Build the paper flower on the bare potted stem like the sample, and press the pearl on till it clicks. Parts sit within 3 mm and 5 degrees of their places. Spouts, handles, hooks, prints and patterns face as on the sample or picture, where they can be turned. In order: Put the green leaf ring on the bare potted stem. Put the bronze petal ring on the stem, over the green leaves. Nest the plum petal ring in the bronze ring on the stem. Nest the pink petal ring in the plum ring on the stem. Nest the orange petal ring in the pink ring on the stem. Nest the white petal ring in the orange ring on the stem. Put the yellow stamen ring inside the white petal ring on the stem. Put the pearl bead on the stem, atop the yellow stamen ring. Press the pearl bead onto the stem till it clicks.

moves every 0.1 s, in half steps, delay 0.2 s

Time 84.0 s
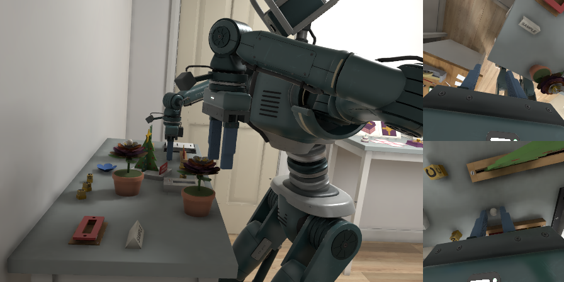C511 R468591594500600500486500599028e523513639 L511543413500600500464500593055e575506377

hold
R500500500500500500485
hold
hold
hold
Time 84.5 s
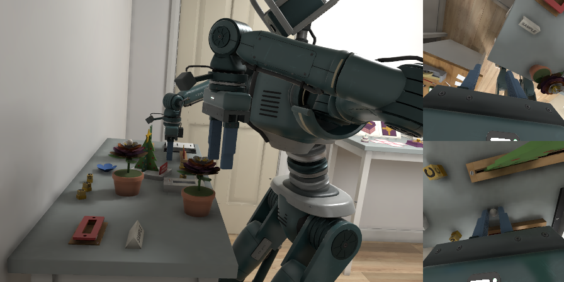C511 R468591594500600500486500599015e523513639 L511543413500600500464500593055e575506377

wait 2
R500486500
R500468496
R504446486
R509430470
R515426444500498500500
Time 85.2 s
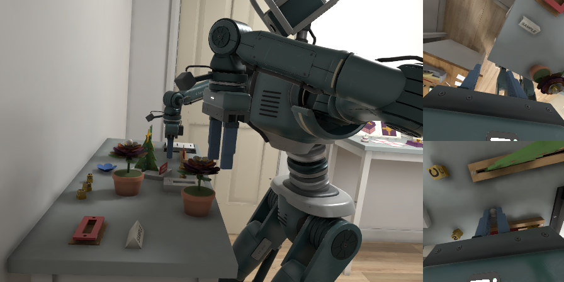C511 R468587594500600500486500599015e525513639 L511543413500600500464500593055e575506377

R519432424
R526444410500498500500
R528454402500498500500
R530466398500496500500
R530472396
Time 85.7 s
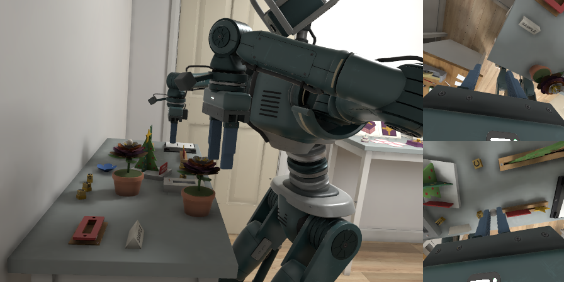C511 R473569576500600500484500599015e513513637 L511543413500600500464500593055e575506377

R530474394498496498500e393484444 Le502500500
R530476396498496498500e393476432
R530476394498496500500e393474416
R530478394e398478398
R530478394500496500500e406472388
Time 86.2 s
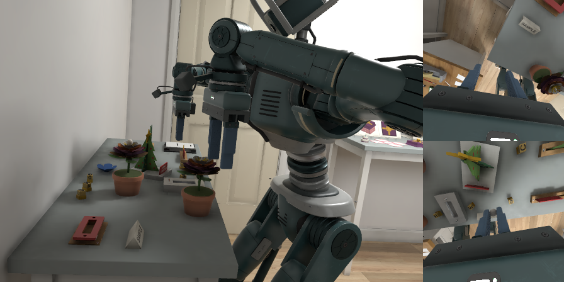C511 R481561548500600500481500598015e485509620 L511543413500600500464500593055e575506377

R530478394
R530476394498496500500
R530476392498496498500
R530476392498496500500e462474371
R530478392498496500500e476472376
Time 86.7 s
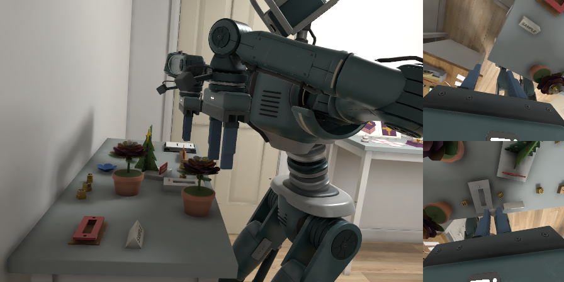C511 R489555520500600500477500597015e465502587 L511543413500600500464500593055e575506377

R530478394e490474378
R530480394500496500500e498478382
R528484396e508484386
R526490400498498500500e516490396
R524498412498498500500
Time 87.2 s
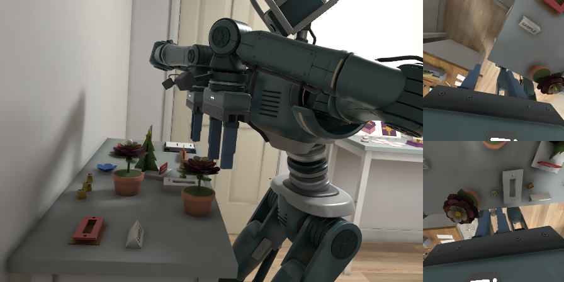C511 R497549491500600501474499597015e462495554 L511543413500600500464500593055e575506377

R517508434
R511514462
R504514482
R500512494
hold
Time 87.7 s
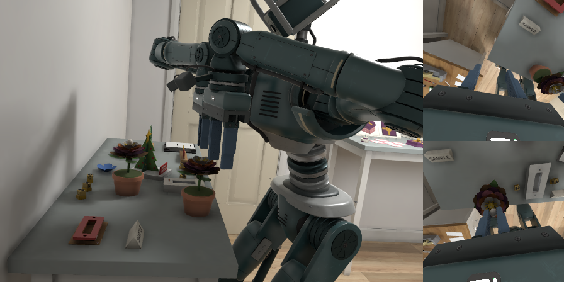C511 R502550474500600500473500596015e466496539 L511543413500600500464500593055e575506377

R500504500
hold
hold
hold
hold
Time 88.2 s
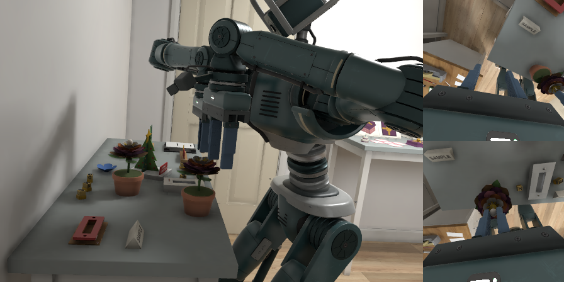C511 R502552473500600500473500596015e466497539 L511543413500600500464500593055e575506377

R500510502
R502518502
R502518500
R502514498
R500508500
hold
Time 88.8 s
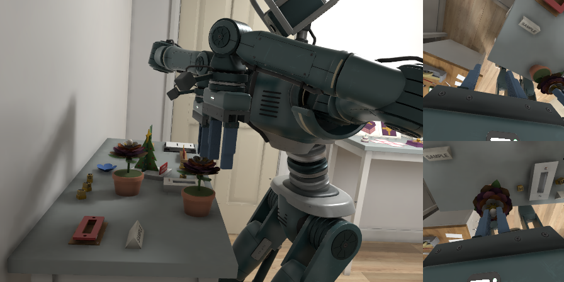C511 R502555473500600500473500596015e465498538 L511543413500600500464500593055e575506377

R500500500
hold
hold
hold
R500500500500500500507
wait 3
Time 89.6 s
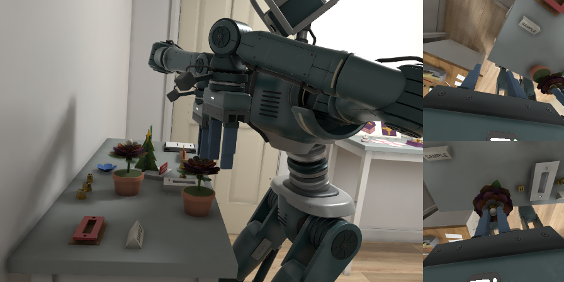C511 R502555473500600500473500596022e465498539 L511543413500600500464500593055e575506377

R500496500
R500490500
R498484500
R498484500
R498488500
hold
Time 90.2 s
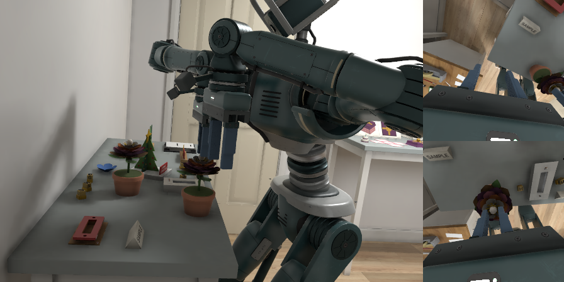C511 R502553473500600500473500596022e465497539 L511543413500600500464500593055e575506377

hold
hold
R500500500500500500478
hold
hold
hold
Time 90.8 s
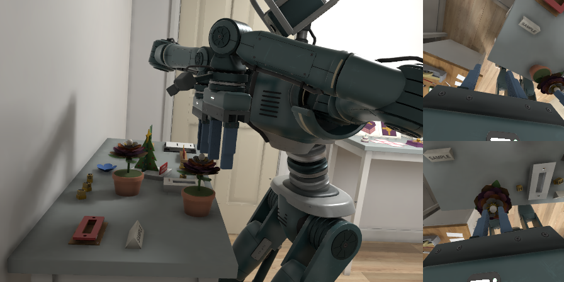C511 R502552473500600500473500596012e465497539 L511543413500600500464500593055e575506377

hold
hold
R500502500
R500506500
R500510500
R500512500
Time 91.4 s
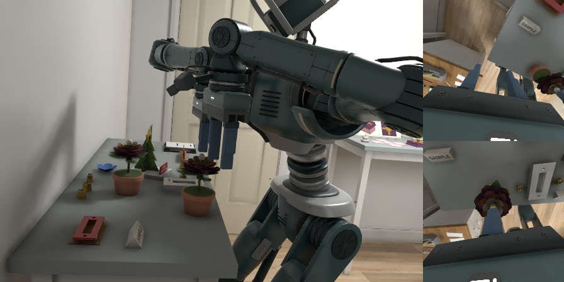C511 R502552473500600500473500596000e465497539 L511543413500600500464500593055e575506377

R500514500
R500518500
R500522500
hold
hold
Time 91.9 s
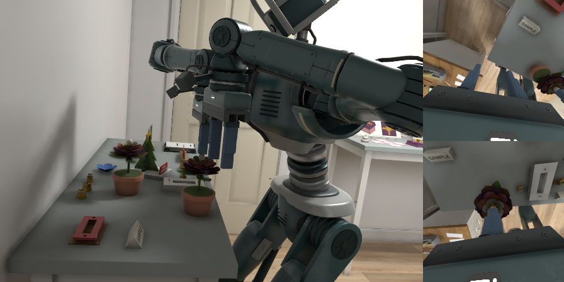C511 R502554473500600499473501596000e465498539 L511543413500600500464500593055e575506377

hold
R500512500
R500506500
R500498500
R500494500
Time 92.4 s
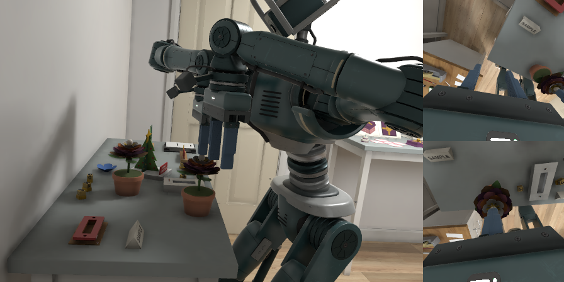C511 R502554473500600500473500596000e465498539 L511543413500600500464500593055e575506377

R500494500
R500496500
hold
hold
R500500500500500500521
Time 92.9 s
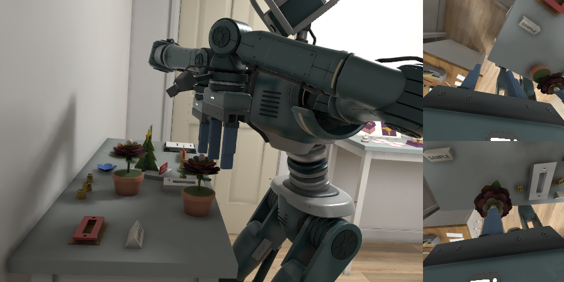C511 R502553473500600500473500596000e465497539 L511543413500600500464500593055e575506377

hold
hold
hold
hold
hold
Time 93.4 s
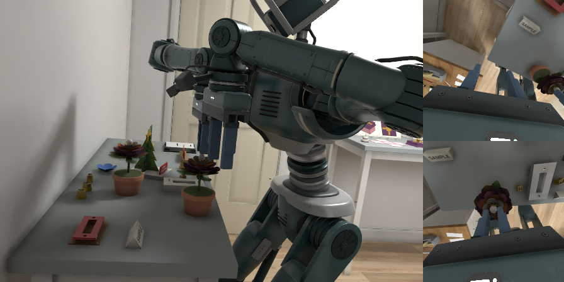C511 R502553473500600500473500596021e465497539 L511543413500600500464500593055e575506377

R500502500
R500506500
R500512500
R500514500
R502514500
hold
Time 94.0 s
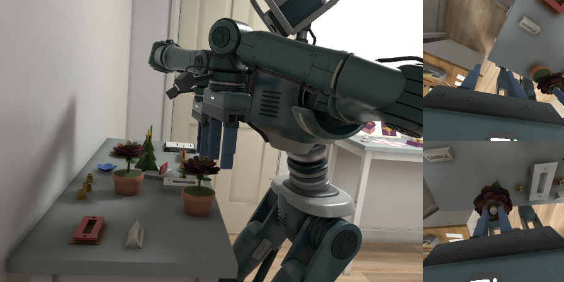C511 R502555473500600500473500596021e465498539 L511543413500600500464500593055e575506377

R500502500
hold
hold
R500500500500500500493
hold
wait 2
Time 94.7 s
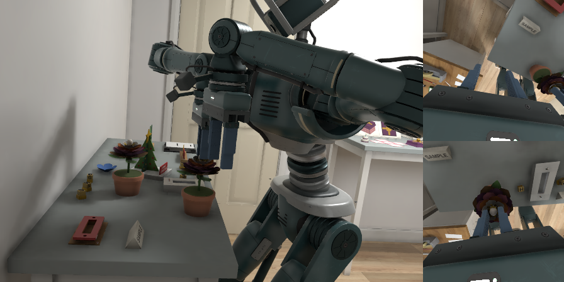C511 R502556473500600500473500596015e465499539 L511543413500600500464500593055e575506377

hold
hold
hold
R500498500
hold
hold
hold
R500498500500500500506
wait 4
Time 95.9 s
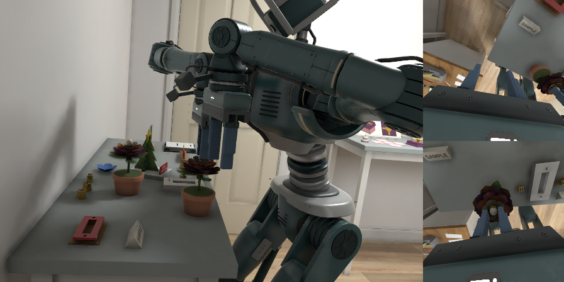C511 R502555473500600500473500596021e465499539 L511543413500600500464500593055e575506377

hold
R500484500500500500540
R500464504500500500540
R506442518500500500540
R515430536500500500537
R527444566
R536464591e493472562
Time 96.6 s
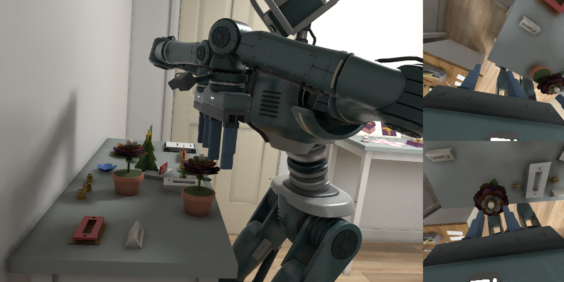C511 R503544477500600500473500596051e465493542 L511543413500600500464500593055e575506377

R538480603e493476570
R535486587
R519496546
hold
hold
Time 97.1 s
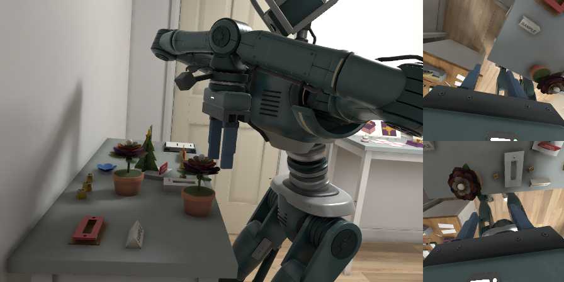C511 R512538498499600499473501596070e464488556 L511543413500600500464500593055e575506377

hold
R500500500
hold
hold
hold
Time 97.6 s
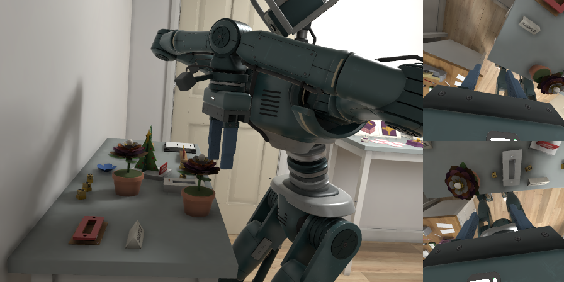C511 R512539498500600500473500596070e464488556 L511543413500600500464500593055e575506377

hold
hold
hold
hold
hold
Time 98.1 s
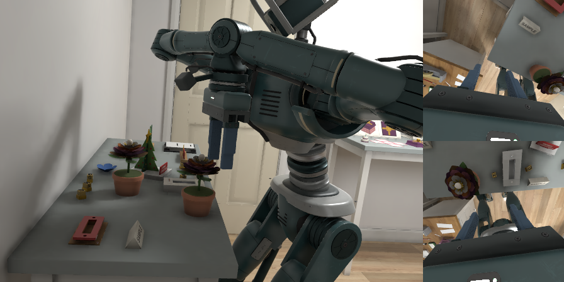C511 R512539498500600500473500596070e464488556 L511543413500600500464500593055e575506377

done
